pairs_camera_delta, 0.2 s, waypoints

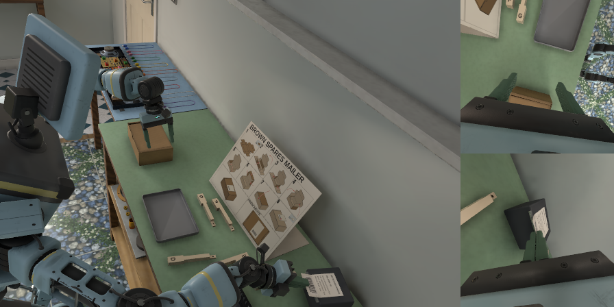R 215 380 1090, 86 29 42, 48 -73 -49, 0. L -263 -44 1404, 8 90 44, -90 25 -36, 80. Base. Camera 1017, 14 -78 -61

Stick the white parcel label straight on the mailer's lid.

R: position x=-17 y=-10 z=-12 rotation rx=-0.2 ry=-0.7 rz=+0.8 | L: position x=-1 y=+0 z=-1 | base forward=+0 left=+0 turn_left=+0.0
